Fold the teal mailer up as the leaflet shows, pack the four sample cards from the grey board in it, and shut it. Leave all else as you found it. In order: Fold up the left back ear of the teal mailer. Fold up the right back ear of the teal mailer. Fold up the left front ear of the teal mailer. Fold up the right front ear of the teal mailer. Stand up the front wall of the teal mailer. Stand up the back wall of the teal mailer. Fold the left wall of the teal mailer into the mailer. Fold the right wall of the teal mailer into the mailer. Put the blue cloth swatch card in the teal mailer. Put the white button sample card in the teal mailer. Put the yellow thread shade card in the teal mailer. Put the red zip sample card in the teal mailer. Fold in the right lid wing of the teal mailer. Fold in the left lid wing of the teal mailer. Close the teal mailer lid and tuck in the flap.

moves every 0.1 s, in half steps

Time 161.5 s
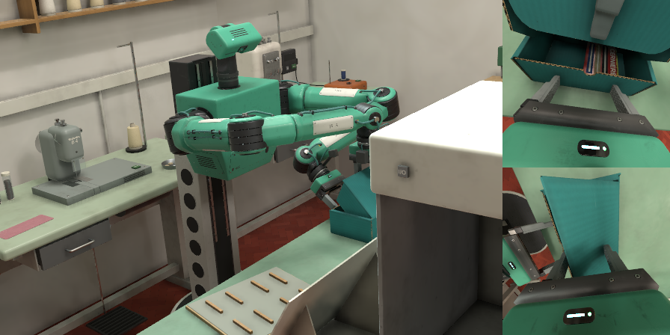C519 R574680718501600499574499432058e485623686 L562702730560558445432500426100e601642810

R496506504
R492514509
R489516511e504506501
R489516511504498507494
hold
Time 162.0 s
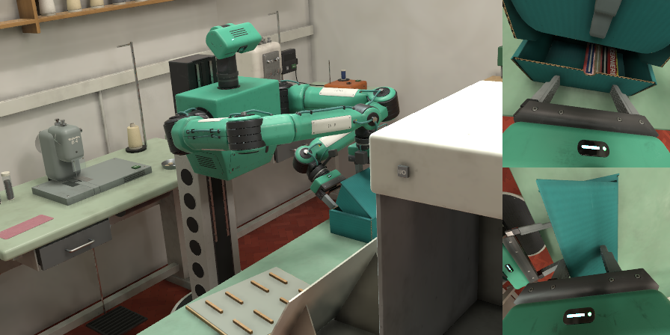C519 R573681718504600497573495432054e484622686 L561702730560558445432500426100e601642810

hold
R487512513507500510507
R483514517
R483516517
R482520519507498507508
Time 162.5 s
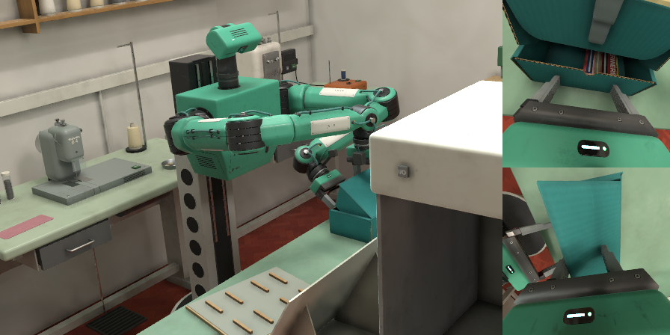C519 R572682719504600497573495432058e484623685 L561702730560558445432500426100e601642810

R479526521
R478526523507498510510
R476528524509498511506
R483524517506500506505
R487526510
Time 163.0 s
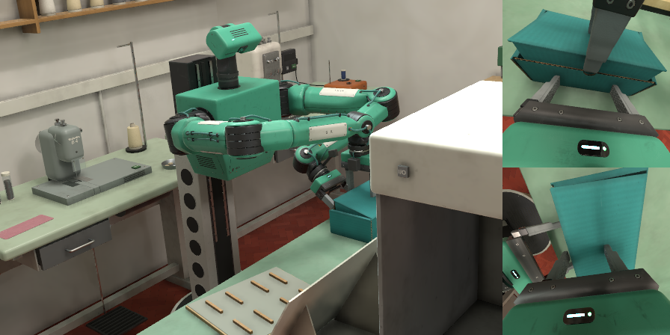C519 R568688724501600499574498432069e483626684 L561702730560558445432500426100e601642810

R493528504503500503500
R497524503
R499520501
R499512501
hold
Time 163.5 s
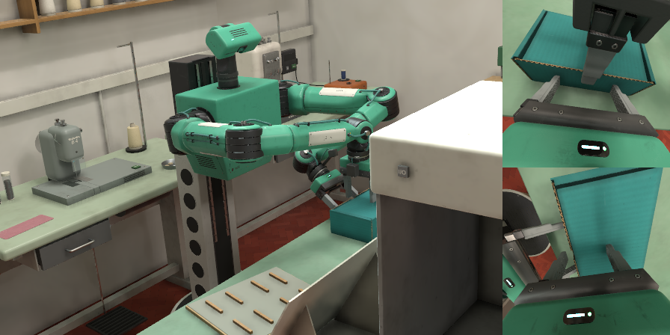C519 R567692724501600499574498432077e483628684 L561702730560558445432500427100e601642810

hold
R494464497503500503523e496478501 L490474521509500508500
R486422494 L485448544516500518500
R465408485 L502436552519500521500
R440420472 L524436549520500520500e530450572
